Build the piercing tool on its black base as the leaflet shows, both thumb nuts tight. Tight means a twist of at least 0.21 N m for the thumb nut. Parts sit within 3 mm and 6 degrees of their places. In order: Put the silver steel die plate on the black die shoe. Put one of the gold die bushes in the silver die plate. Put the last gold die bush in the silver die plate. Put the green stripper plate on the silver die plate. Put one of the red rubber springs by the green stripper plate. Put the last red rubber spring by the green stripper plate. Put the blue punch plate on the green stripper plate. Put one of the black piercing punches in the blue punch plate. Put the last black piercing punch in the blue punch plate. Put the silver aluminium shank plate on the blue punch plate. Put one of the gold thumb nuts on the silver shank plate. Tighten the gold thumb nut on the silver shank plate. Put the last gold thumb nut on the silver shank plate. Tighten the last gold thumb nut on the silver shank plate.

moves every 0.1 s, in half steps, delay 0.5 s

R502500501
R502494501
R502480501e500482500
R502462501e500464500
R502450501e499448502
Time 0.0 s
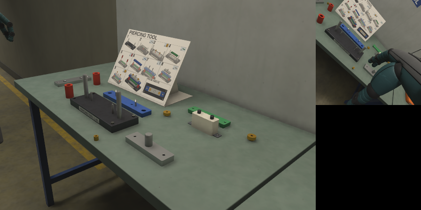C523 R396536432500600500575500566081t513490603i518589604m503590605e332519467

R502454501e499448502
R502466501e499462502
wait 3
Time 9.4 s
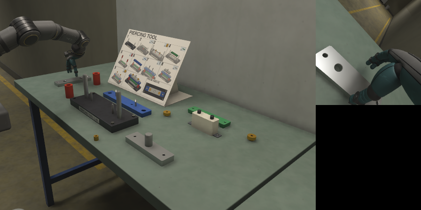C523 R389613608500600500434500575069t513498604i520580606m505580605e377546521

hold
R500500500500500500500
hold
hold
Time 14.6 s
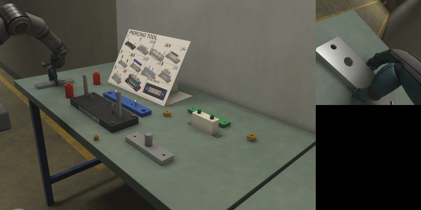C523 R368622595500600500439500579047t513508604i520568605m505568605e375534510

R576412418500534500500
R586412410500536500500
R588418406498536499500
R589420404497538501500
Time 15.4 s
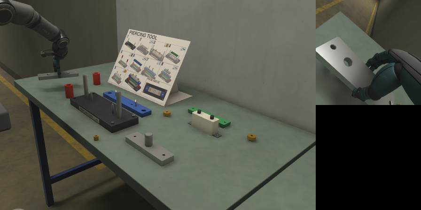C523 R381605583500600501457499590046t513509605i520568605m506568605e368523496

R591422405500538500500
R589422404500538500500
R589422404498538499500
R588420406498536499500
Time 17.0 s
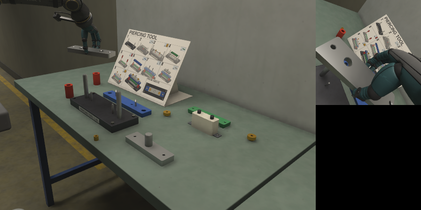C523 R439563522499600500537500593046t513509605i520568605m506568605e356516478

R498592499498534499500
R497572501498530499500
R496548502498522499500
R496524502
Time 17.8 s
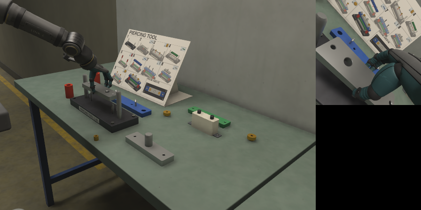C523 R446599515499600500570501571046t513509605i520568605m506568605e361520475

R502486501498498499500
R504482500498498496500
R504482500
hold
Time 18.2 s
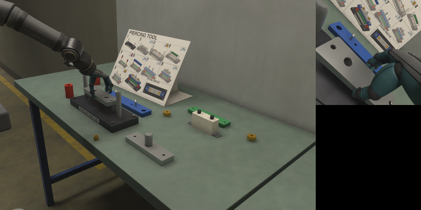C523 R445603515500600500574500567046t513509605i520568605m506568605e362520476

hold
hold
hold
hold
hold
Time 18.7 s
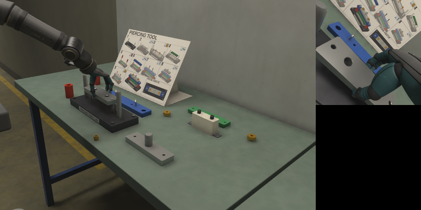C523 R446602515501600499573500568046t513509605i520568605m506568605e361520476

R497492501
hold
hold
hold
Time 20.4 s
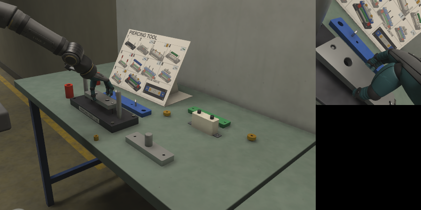C523 R446608515502600498573500568046t513509605i520568605m506568605e363521476

hold
hold
hold
R500498500t501513499i500493500m499493499
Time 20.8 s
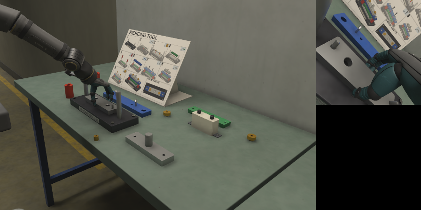C523 R446613515501600498573500568046t513509605i520568605m506568605e365523475

Rt501500500i500499500m500499500
R500496500t500499500i500501500m500501500
R498494499t500499500i500502500m500502500
R498482499t500499500i500502500m500502500
R497468498t500498500i500503500m500503500
R493446489t500493500i500508500m500508500
R485430474i500508500m500508500
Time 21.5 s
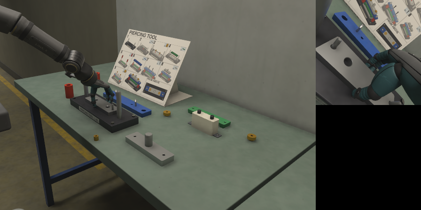C523 R446614515502600498573500568049t514507605i520568606m506568606e366524475

R473434441502500501500t499495500
R461450406t499499500
R459478379
R466502364501500503500
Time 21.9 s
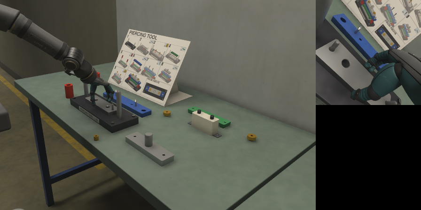C523 R446610515502600498573500568054t513505605i520571606m506571606e365523475

R483522359
R502536358501500503500
R526540366
R542542378502500501500
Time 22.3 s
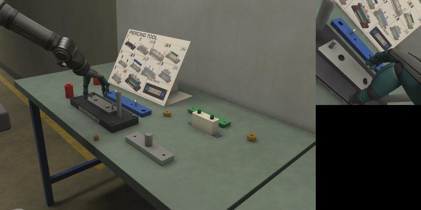C523 R442601505502600499573500568066t513499605i520578606m506578606e357518473

R551540398
R553534417
R551524444499500502500
R546516467
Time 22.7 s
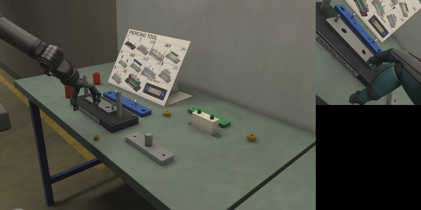C523 R439604482501600499573500568066t513500605i520578606m506578606e352519465

R532508487
R517504496500502500500
hold
hold
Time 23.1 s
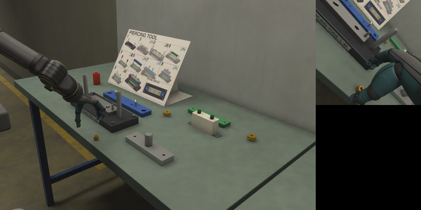C523 R447610466500600500573500568066t513500605i520578606m506578606e359528455

hold
R500498500
R500500500t500501500i500498500m500498500
R502512501t500507500i500493500m500492500
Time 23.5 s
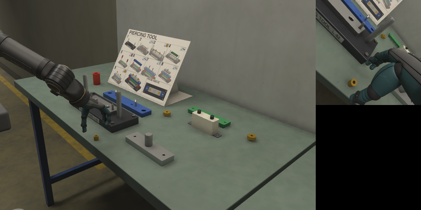C523 R452611463500600500573500568066t513500605i520578606m506578606e364533454

R502526501t500511500i500489500m500489500
R502538501t500510500i500489500m500488500
R502542501t500510500i500489500
R501538503t500508500i500495500m500494500
R501530503t500503500i500496500
R501518503t500503500
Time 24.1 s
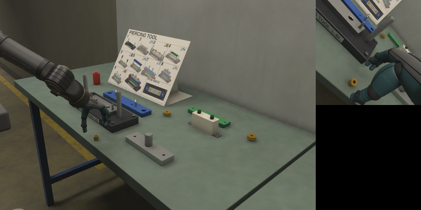C523 R452612463500600500574500567058t513503605i520574606m506574606e364533454

Rt500502499i499497499m500497499
R502502501499498497500t500510498i499494499m500494498
Rt500501500i499500500m500499500
Ri500502500m500502500
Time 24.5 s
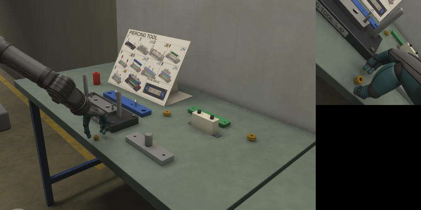C523 R452619463500600500574500567036t513515605i520563606m506563606e366536452

R500500500500500500500m500503501
Rt500504500i501496500m500495500
Ri500496500m500495500
Rt500506500i500496500m500495500
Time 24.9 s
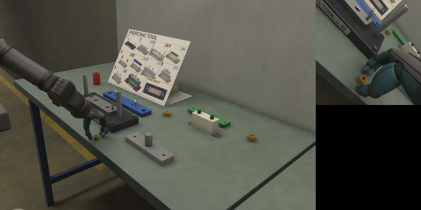C523 R452620463500600500573500568026t513520604i520559605m506559605e366537452

Rt500505500i500496500m500495500
Rt500504500i500496500m500495500
Rt500504500i500496500m500495500
Rt500504500i500496500m500495500
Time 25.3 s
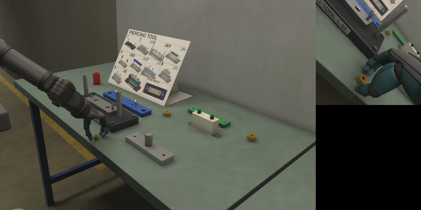C523 R452621463500600500573499568027t513519605i520559605m506559605e366537452

Rt500505500i500496500m500495500
Rt500501500i500496500m500497500
Rt500502499i500499500
Rt500507498i499498499m499497498
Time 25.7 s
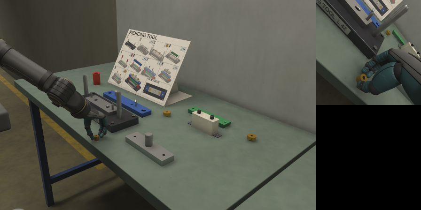C523 R452621463500600500573500568016t513525605i520554605m506553605e366537452

Rt501513496i499496498m499495497
Rt501515495i499494498m499494497
hold
R501492503i499493498
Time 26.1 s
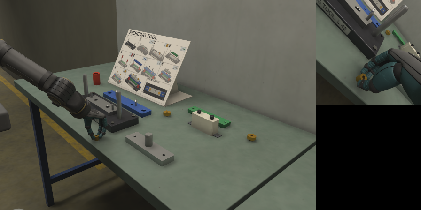C523 R452620463500600500573499568011t513526605i520551606m506549606e366537452

R499480502
R493466512i498492497
R479456527
R467452550
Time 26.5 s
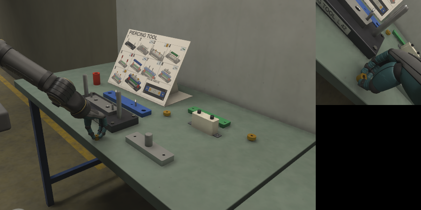C523 R452621463500600500573500568008t513529604i520552605m505548605e366537452

R456450572
R455448592
R460448607
R477450615
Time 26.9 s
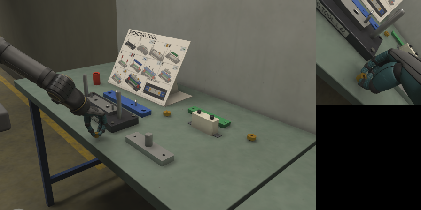C523 R452617463501600500573499568008t513530604i520552605m505548605e365536452

R501452620
R525462616
R545472607
R551490592502502501500
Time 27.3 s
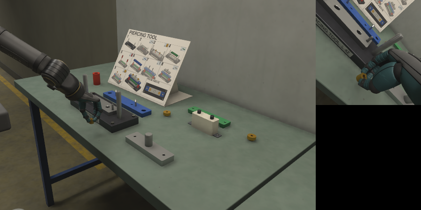C523 R445609475501600500573499568008t513530604i520552605m505548605e359527457

R551508574
R542524554
R530534532
R517532518t500511496i499491497
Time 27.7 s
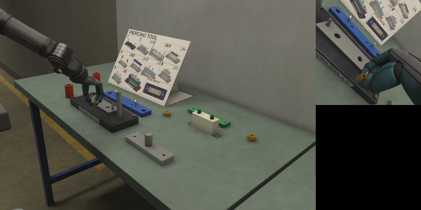C523 R445602494500600500573500568008t513530604i520552605m505548605e357520466

hold
hold
hold
hold
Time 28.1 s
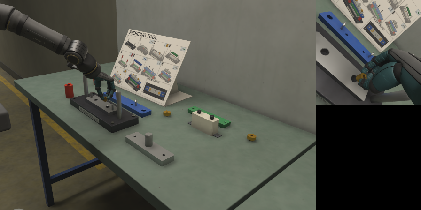C523 R453603505500600501574500567008t513530604i520552605m505548605e365523472

hold
hold
R502500501
hold
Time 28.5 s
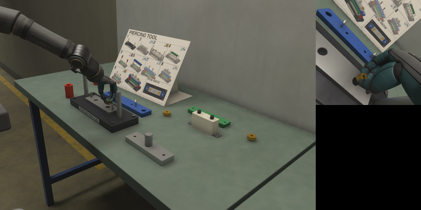C523 R454606507500600501574500567008t512530604i520551605m505548605e368526472

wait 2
R498502496503500495500
R493502493506498490500
hold
R494502494
R498506499501500498500
R500510500
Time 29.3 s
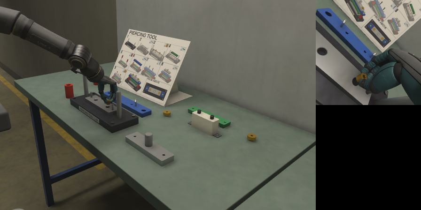C523 R454607507500600501574499567007t512530604i520551605m505548605e368526472

R500512500
R500512500
R500512500
R502512501
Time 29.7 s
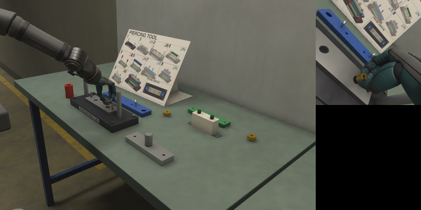C523 R453607506505600503573494568007t512530604i520551605m505548605e366526469

hold
R500506500
R500502500
hold
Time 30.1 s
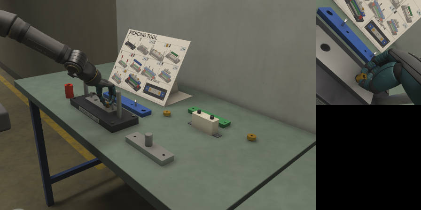C523 R453609506505600504573494568007t512530604i520551605m505548605e367526468

Rt502511497i498491497
hold
Rt501506498i499495498m500498499
Rt500500499i501500500m500501500
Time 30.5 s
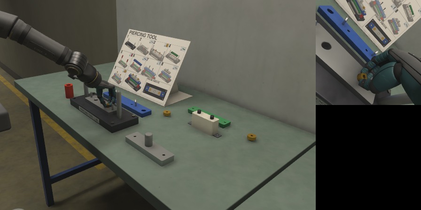C523 R453610506505600504573494568007t512530604i520551605m505548605e368527468

R500498500t500499500i500501500
Rt500499500i500502500m500502500
R500496500t500498500i499502500m500502500
R500492500t500498500i500503500m500503500
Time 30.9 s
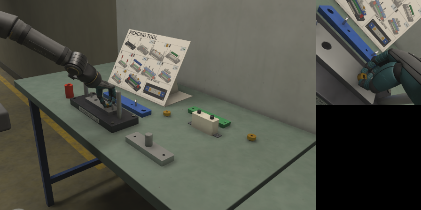C523 R453610506505600504573494568008t512529604i520551605m505548605e368527468

R502486501t500493500i500506500m500508500
R502482501i500504500m500508500
R501482503
R499488502m501503500
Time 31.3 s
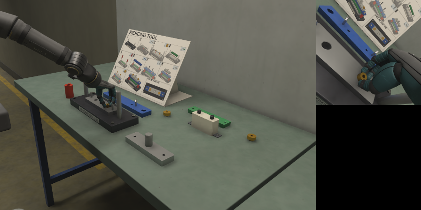C523 R453610506505600504573494568012t512527604i521553605m505550605e367527468

Rt501499500
R500498500
hold
hold
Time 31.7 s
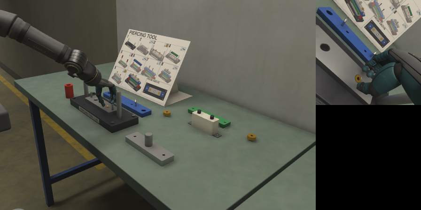C523 R454608506505600503573494568024t512522604i521558605m505557605e367526468

R497492517t500497500i500503500m500503500
R489482538
R482476568m500502500
R475476590499500502500
R469478612
R465478626499500502500
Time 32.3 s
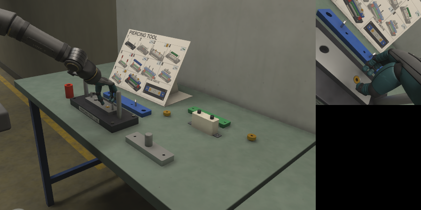C523 R453607506505600504573494568026t513520604i520558605m506559605e366526469

R460480635499500502500
R459482639
R458484641499500502500
R460484642
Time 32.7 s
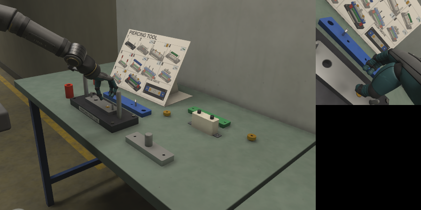C523 R451604514504600503574494568031t513518604i520561605m506562605e365523473

R460484642
R458486641499500502500
R459486639
R459486639
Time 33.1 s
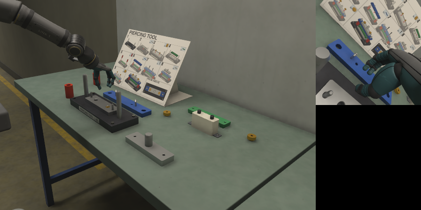C523 R445601535503600503574496567031t513518604i520561605m506562605e363519485

R459486639
R458486641500500500500
R458490641
R458494641499500502500
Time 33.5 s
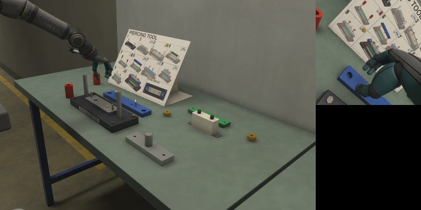C523 R438599558503600502574497568031t513518604i520561605m506562605e361518498

R459502639
R460510638
R463524630500500500500
R466538617500500500500
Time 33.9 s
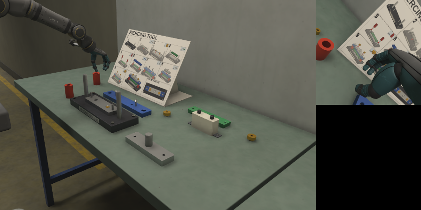C523 R432596580502600502574498568031t513518604i520561605m506562605e359521511

R473554594
R480562570500500500500
R488562542
R494554522
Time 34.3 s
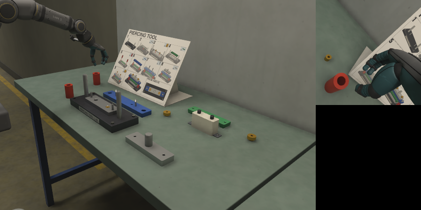C523 R425596603501600501574499568031t513518604i520561605m506562605e359529525

R498536508
hold
hold
hold
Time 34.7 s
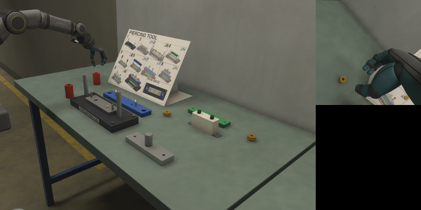C523 R420604620500600500574500567031t513518604i520561605m506562605e359541537

hold
hold
hold
hold
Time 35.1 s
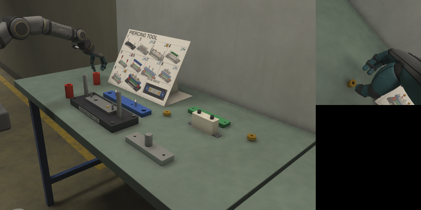C523 R419611623500600500574500567031t513518604i520561605m506562605e359546539

R502498497
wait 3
R501512498
R501526498
R501540498499500502500
R500544500
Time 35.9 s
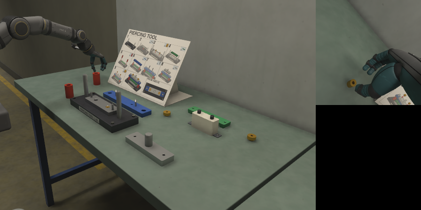C523 R419611623501600500574499567031t513518604i520561605m506562605e359546539

R500540500
R500532500
R499520497
hold
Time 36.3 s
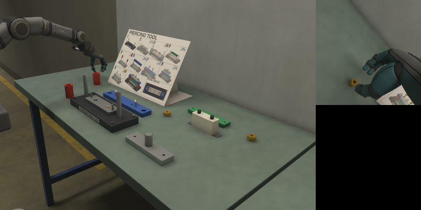C523 R419613623500600500574500567031t513518604i520561605m506562605e359546539

R501502498502500501500
hold
hold
hold
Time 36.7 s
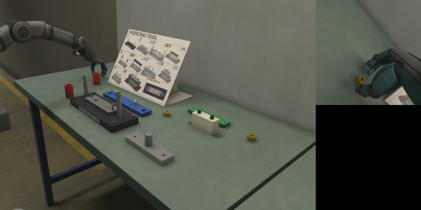C523 R419620623500600500574500567031t513518604i520561605m506562605e360549541

Rt500504500i500495500m500495500
hold
Rt500504500i500495500
Rt500504500i500495500m500495500
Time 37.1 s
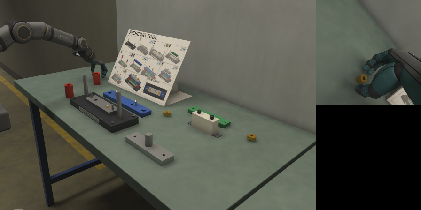C523 R419621623499600500574500567031t513518604i520561605m506562605e360550541

Ri500495500m500495500
Rt500503500i500495500m500495500
Rt500503500i499495500m500495500
Rt500503500i499495500m500495500
Rt500503500i500495500m500495500
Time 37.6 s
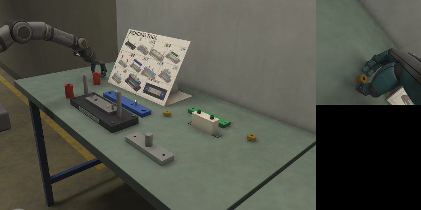C523 R419621623499600500574500567023t513521604i520557605m506557605e360550541

Rt500499500i500499500m500495500
Rt500503499i500498499m500499499
Rt501509498i499496498m499498498
Rt501511497m499498498
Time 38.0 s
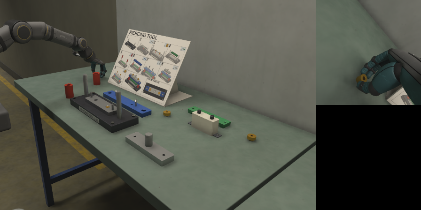C523 R419621623499600500574500567014t513524604i520551605m506551605e360550541

hold
R501490498i499495498m500496498
R501474498i499494498
R502452497
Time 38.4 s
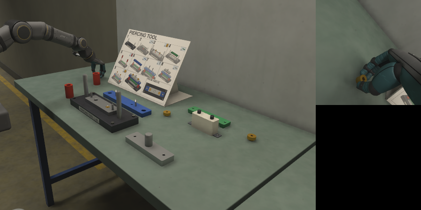C523 R419621623499600500574500567012t513524604i520548606m506548606e360550541

R504428493t501509497
R511406486i498494498
R521386470t501510497
R531382449
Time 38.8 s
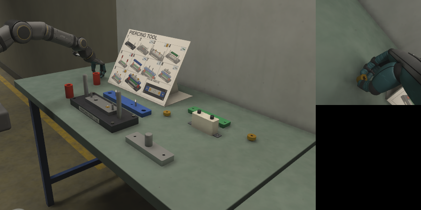C523 R419620623499600500574500567009t513527604i520549605m505548605e360550541

R542388425i499493498
R551408402m500496498
R558432386t501511497
R558456374t501512497i498493497m500495498
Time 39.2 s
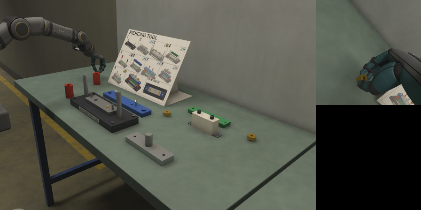C523 R420611622499600500574500567009t513527604i521548605m505548605e360545539

R559478365
R552494361
R549506359
R541512356
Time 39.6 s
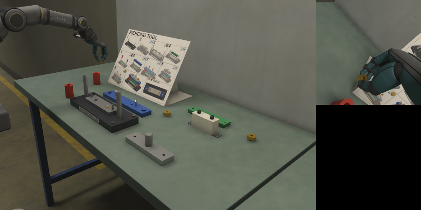C523 R426593612500600501574500567009t513527604i520548605m505548605e361535530

R531516355e501468418
R522518354
R513520353
R507524352
